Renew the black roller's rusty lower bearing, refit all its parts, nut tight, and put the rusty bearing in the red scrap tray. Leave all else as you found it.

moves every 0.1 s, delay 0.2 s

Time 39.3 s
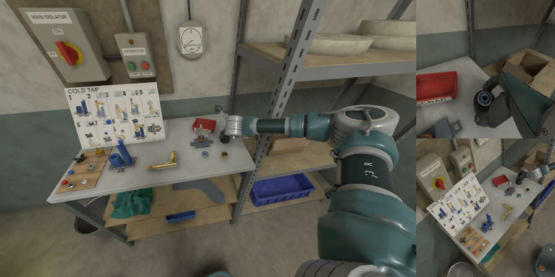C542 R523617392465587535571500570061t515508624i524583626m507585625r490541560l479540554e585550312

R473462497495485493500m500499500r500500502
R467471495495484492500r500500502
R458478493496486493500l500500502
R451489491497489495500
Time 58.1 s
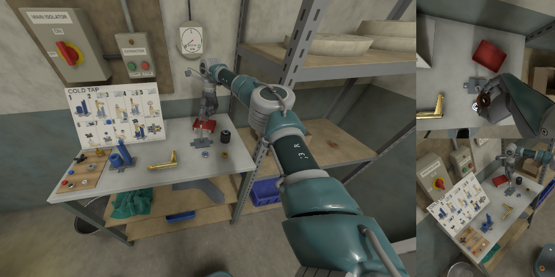C542 R492593389473573437525568569026t515524624i524566626m506565625r490542556l478541551e536545327

R499498499t504537486i496478492m500484493
R500494508503500500500t503533488i497480493m500485494
R501490516506501500500t502531489i497481493m500487494
R501490518511502500500t502529490i497482494m500488495
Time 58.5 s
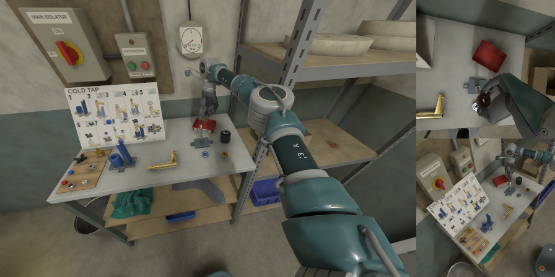C542 R492592389473573437525568569027t515524624i524566626m506565625r490543556l478542551e536545327

R502493516516503500500t502527491i496483494
R503496512519504500500m499488495
R502498510519504501500t503526492i497484495m499489496
R500499510518504501500t503525492
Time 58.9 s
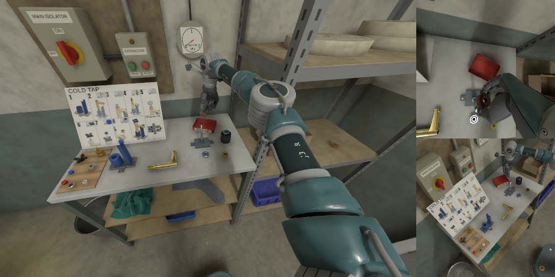C542 R493589398472583452527555579027t514523624i524566626m507565625r490543556l478542551e536543327

R500500510518504501500
R500501510518503500500e520494495
R501502511519503500500t503524493
R500504512519504501500
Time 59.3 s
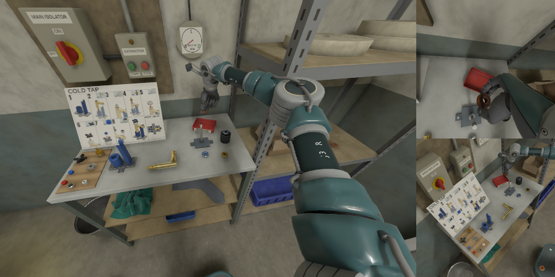C542 R493590404469592477532533589027t514524624i525566626m506565625r490543556l478542551e549540325

R501509514518504501500m500490496
R500519517516503501500
R501530520513502500500
R500535520507501500500
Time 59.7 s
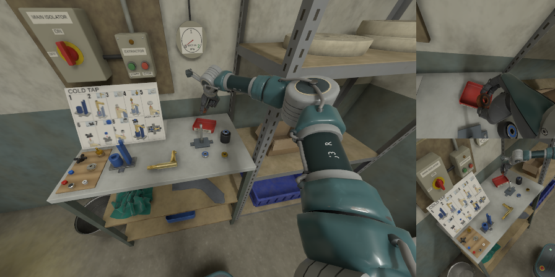C542 R494593411468595504536508593027t515523624i525566626m506565625r490543556l478542551e555539324

R500534517
R500527512
R500519508
R501509503
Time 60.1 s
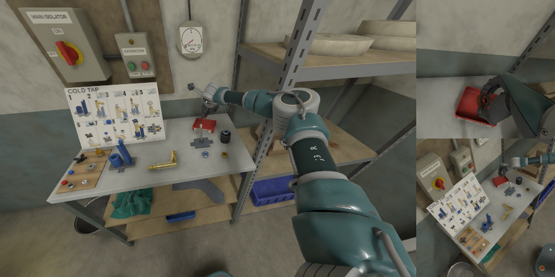C542 R494607420468594512537501593027t515523624i525565626m506565625r490543556l478542551e552546326

hold
hold
R499498499501500500500
R499499499
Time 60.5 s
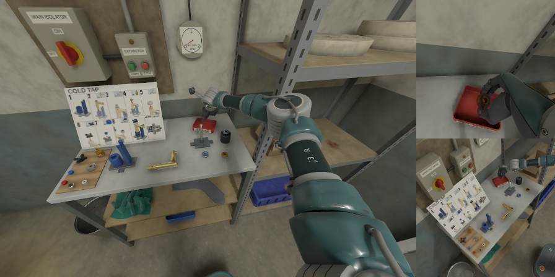C542 R494611421468594512537501593027t515523624i525565626m506565625r490543556l478542551e550550326

hold
hold
hold
hold
hold
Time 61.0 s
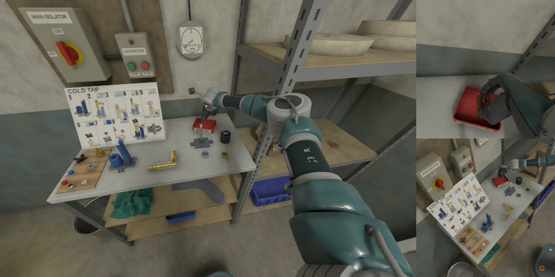C542 R494611422468594513537500593027t515523624i525565626m506565625r490543556l478542551e550550326

R499498499
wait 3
R500508500
R500516501t503523494m501491497
R500521501
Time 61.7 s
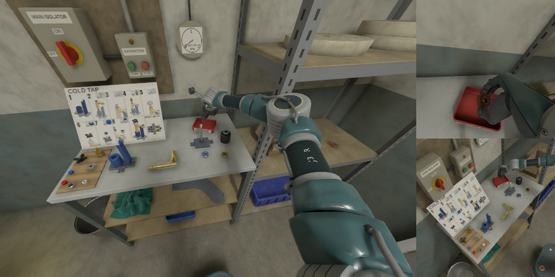C542 R494611422468594513537500593027t515523624i525565626m506565625r490543556l478542551e550550327

R500518500i497485495m500492497
R500516499t503523494
R500514498
R500513498
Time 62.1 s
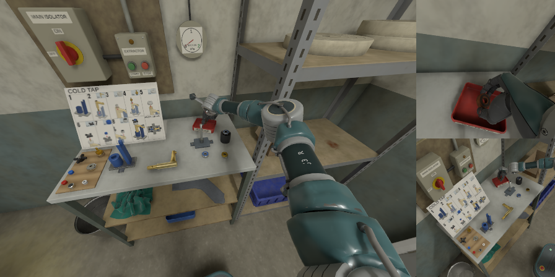C542 R494620423468594513537500593027t515523624i525565626m506565625r490543556l478542551e548554327

R499511498
R499506498
hold
R500501498
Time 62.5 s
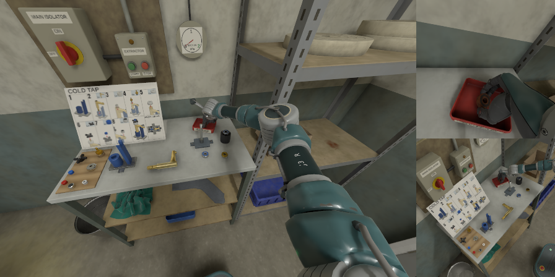C542 R494625423468594513537500593027t515522624i524565626m506565625r490543556l478542551e547558327

Rm500494498
Rt502517496i498489497m500495499
Rt501506499i499496499m500498500
R499500498t500499500i500501500m500501500
Rt500499500i500501500
Rt500499500i500502500m500502500
Rt500499500i500502500m500503501
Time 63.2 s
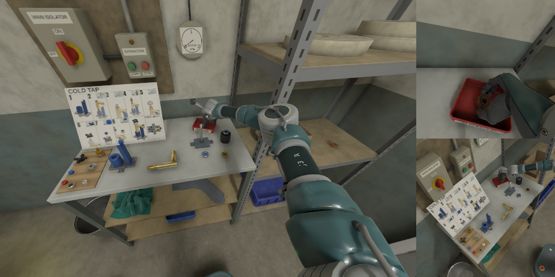C542 R494625423468594513537500593030t515521625i525566626m506565625r490543556l478542551e547558327

Rt500496500i500507500m500508501r500499501l500499501
Rt500494500i499509500m500513501r500499502
R500494499t500498500i499505500m500511501r501497504l501498505
R500483499t500497500i499505500m500513501r500498506l501500504
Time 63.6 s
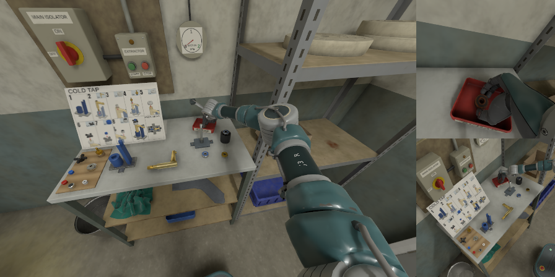C542 R494625423468594513537500593035t515518625i525569626m506567624r490543556l478541551e547558327

R500469496i500503499m500510500r500499504l501499503
R499458489500499498500t500499500m500502500r500500502l500500502
R500453482499497496500t500501500m500497500r500500502
R500452476498496495500m500496500l500500502
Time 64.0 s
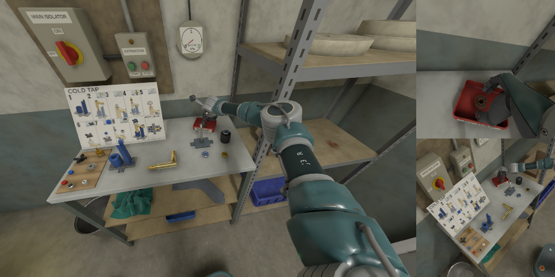C542 R494619422468594513537500593050t515514625i524577626m506582625r490540562l478540555e548554327

R500456471498495494500r500500502
R499461466498495493500r500500502l500500502e516471490
R499468461498494492500r500500502
R499478455497492490500r500500502l501500501
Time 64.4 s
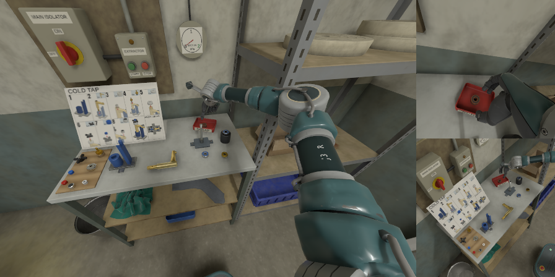C542 R495600414474596510533499595049t515515625i524578625m506579625r490540564l478540558e556542324

R499489450497491488500
R500498448497491488500l501499501
R499508450497492489500
R500519453497493491500
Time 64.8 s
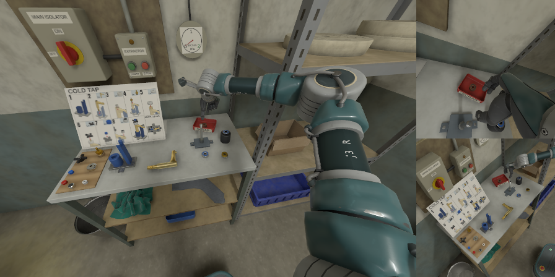C542 R495590396487599505523498597049t515515625i524578625m506579625r490540566l479540559e563532320

R499529459497495494500
R500537466e504508501
R500540472499499499500
R500536477
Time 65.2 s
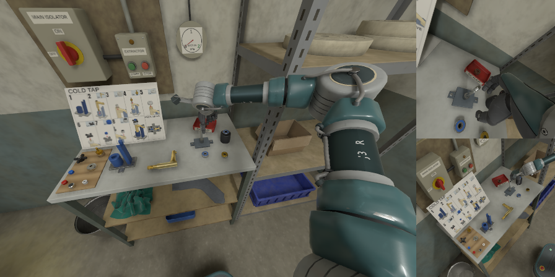C542 R495597377499600501513499599049t515515625i524578625m506579625r490540566l479539560e567531318

R500529481
R500522486
R499515490
R499507495
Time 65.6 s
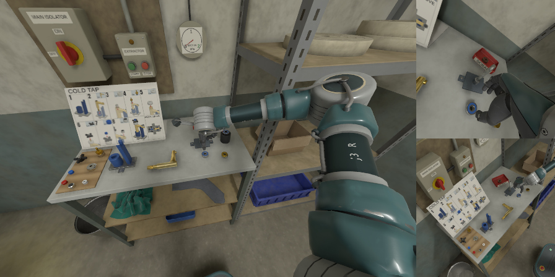C542 R495612367500600500512500599049t515515625i524578625m506579625r490540566l479539560e567536319

hold
hold
hold
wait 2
R499511499t500502499i500498500m500498500
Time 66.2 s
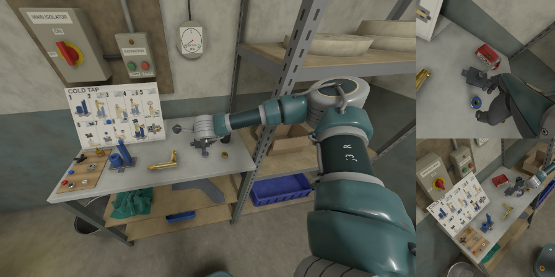C542 R495616365500600500512500599049t515515625i524578625m506579625r490540566l479539560e567538320

R499522500t501506499
R499526500t502522496i499489499m500490498r500500498l500501498
R499519501t500503500i500499500m500498500r500500499l500501500
R499511499t499495501r500500501
Rt499488502r500500501l500500501
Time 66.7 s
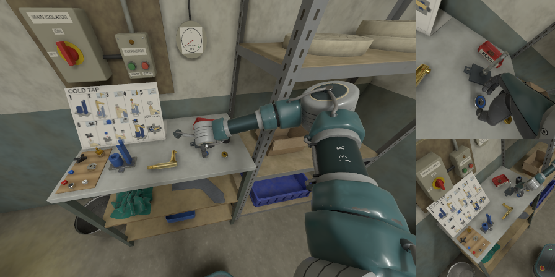C542 R495623365500600500512500599036t516523623i524574625m506575625r490540566l479539559e566541321

hold
Rt500498500
Rt500504500i500498500m500498500
Rt500506500i500496500m500495500
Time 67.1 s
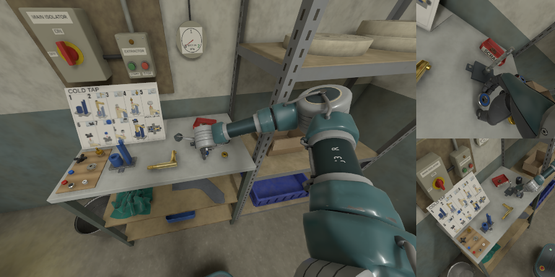C542 R495626365500600500512500599043t515518624i524576625m506575625r490540566l479540560e565543322

hold
Rt500504500i500496500m500495500
Rt500504500i500496500m500495500
Rt500501500i500496500m501500500
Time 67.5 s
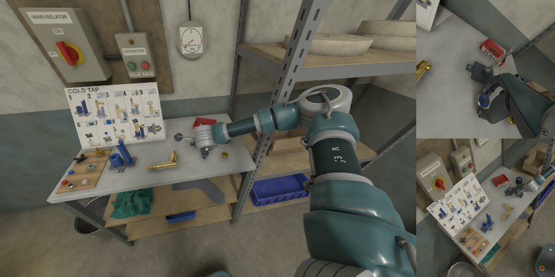C542 R495626365500600500512500599034t515523624i524572625m506571625r490540566l479540560e565543322

Rt500499500i500496501m500501500
Rt501508499i500498500m500496499
Rt502524493i499491497m499488496r500500497l500500498
Rt503527492i498490497m500487496l501500497
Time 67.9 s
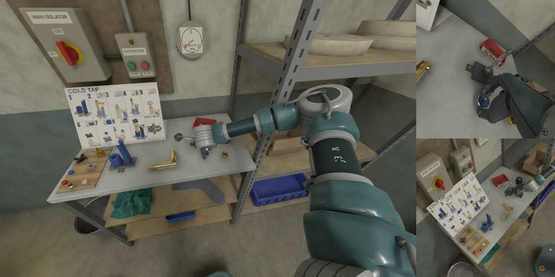C542 R495626365500600500512500599032t515523625i524568626m506571626r490540566l479540560e565543322

Rt503528490i498487496m500486495r500500497
Rt503529490i498486496m500485494r500500497l501501498
Rr500500497l500500498
Rr500500497l500500498
Rr500500497l500500498
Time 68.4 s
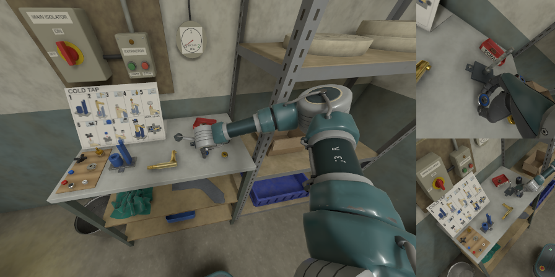C542 R495626365500600500512500599027t515526624i524568625m506569625r490540562l479540557e565543322

R499497499
R499486500r500501497l500501498
R499473501
R499460503e503479494
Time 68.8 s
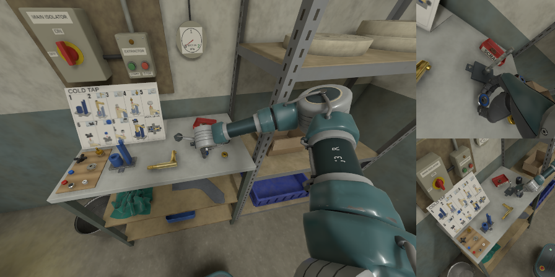C542 R495626365500600500512500599027t515526624i524568625m506569625r490540559l479540554e565543322

R498452507t503531488i498485495m499484494r499501499l500501498
R497447510t503534486i497483495m499482493
R496447512t504538483i497481493m499480491r500501499
R495448517500501500500t505539482i497480493m500479491r500502499
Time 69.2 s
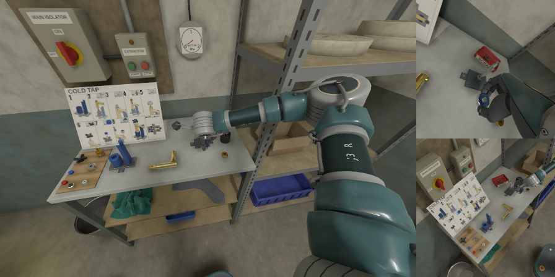C542 R495611367500600500512500599027t515526624i524568625m506569625r490541557l478541552e567535319

R494452522
R493463527
R492476531
R492487528
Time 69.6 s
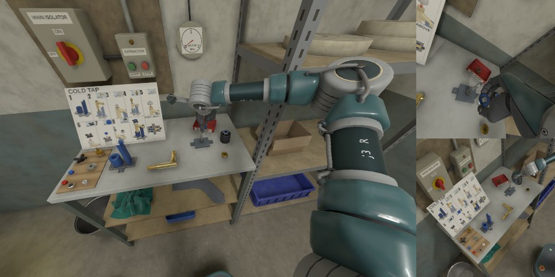C542 R493590375500600500513500599026t515527624i524568625m506569625r490543556l478542551e566528317

R494492521
R497496511501501500500
hold
hold
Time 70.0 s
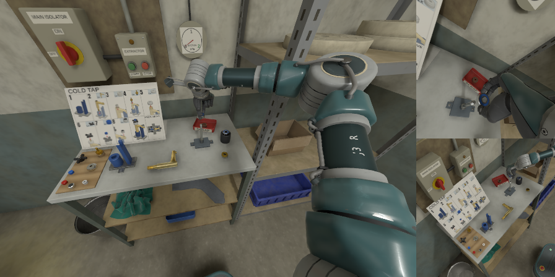C542 R491583386500600499513501599026t515527624i524568625m506569625r490543556l478542551e559527319

R500499498
hold
hold
hold
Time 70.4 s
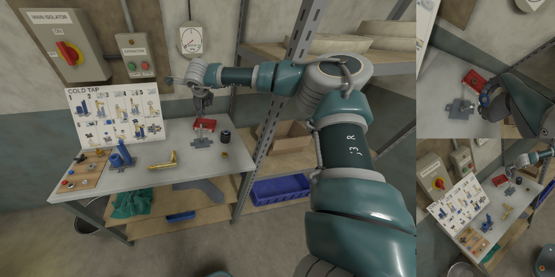C542 R490583387500600500513500599026t515527624i524568625m506569625r490543556l478542551e559527319

R499510497e499502501
R499521495
R499525496
R500522498
R500519498
R499516498
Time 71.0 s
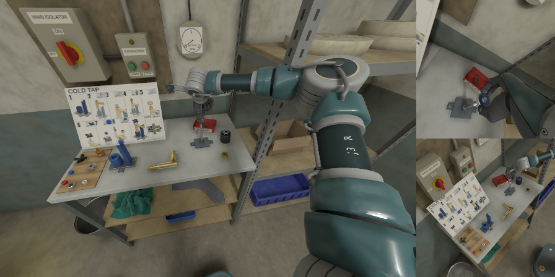C542 R490590386500600500514500599026t515527624i524568625m506569625r490543556l478542551e559529320

R499514498
R499515498
R500515499
hold
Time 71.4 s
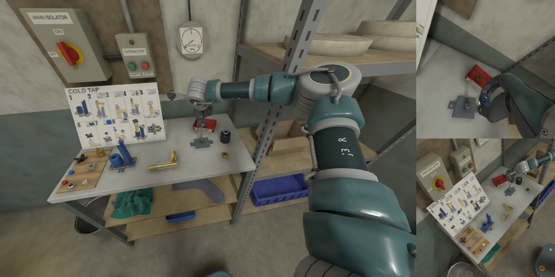C542 R490595387499600501514499599026t515527624i524568625m506569625r490543556l478542551e558532321

hold
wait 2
R500510498t502522494i498491498m500490497
R500509498t500501500i500500501m500499500
Rt500499500i500501500m500501500
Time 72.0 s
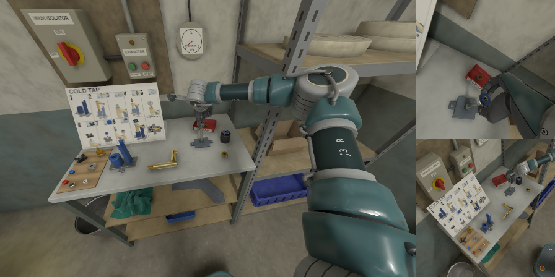C542 R490597388499600501514499599026t515526624i524567625m506568624r490543556l478542551e558532322

R500505498t500499500i500501500m500501500
R499492497t500499499i500502499m500502500
R500481497t500497500i500503500m500503500
R500479498t500497500i500503500m500503500
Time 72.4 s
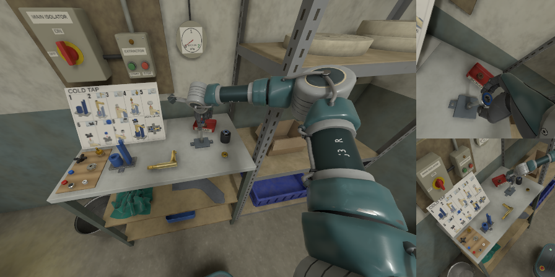C542 R490599386500600500514500599029t515525624i524568625m506569624r490543556l478542551e558533321

R500483500i500502500m500502500
R500490500m500501500r500499501l500500501
Rt500499500i500499500m500499500r500498504l500498504
Ri499499500l500499503
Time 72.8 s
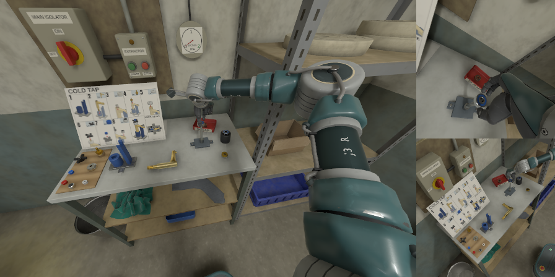C542 R491592387500600500514500599036t515521624i525572625m506573625r490543556l478542551e559530321

Rr500499506l501498505
Rt501500500r500499505l500500503
Rr500499504l500500503
R499500499t500501500r500500502l500500502
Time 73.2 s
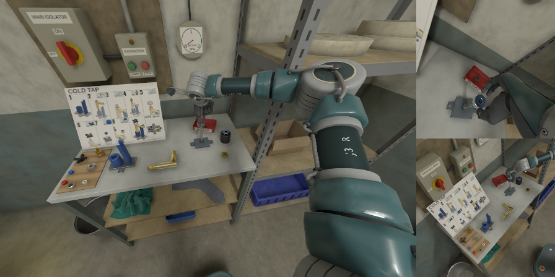C542 R491591387500600500514500599036t515521624i524572625m506572625r490541560l478540555e559530320

R499501499r500500502
hold
Ri500501500l501500501
hold
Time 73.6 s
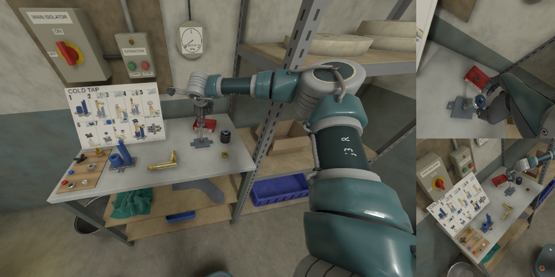C542 R491592387500600500514500599036t515521624i524572625m506572625r490540565l478540558e559530320

hold
Rt500505500i500495500m501496500l500499501
Rt500511500i500490500m501490500
Rt500511500i500489500m500490500
Rt501506499i500498500m500498500
Rt502523492i498490497m499490496r500500498l501501498
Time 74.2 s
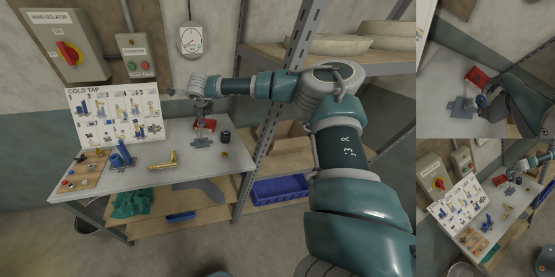C542 R491592387500600500514500599026t515526624i524568625m507568625r490540566l479539560e559530320

Rt500501500i500498500m500498500r500500501l501500500
Rt501513495i499492498m500492497r500500499l500500499
Rt499490504i501504502m500503503r500500501l500500501
Rt500504499i500498500m500497500r500500499l500500499
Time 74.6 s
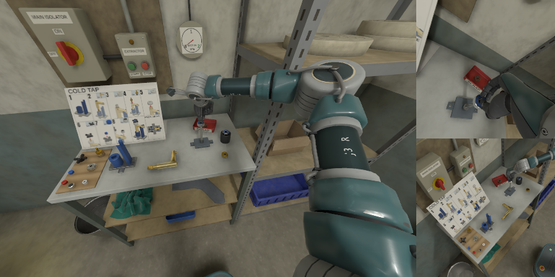C542 R491592387500600500514500599000t516543621i523558624m506558623r490540565l479539559e559530320

Rt502518492i499490496m499490496r500501498l500501498
Rt500493502i500501501m500502501r500500501l500500501
Rt499487504i501505502
Rl500500501
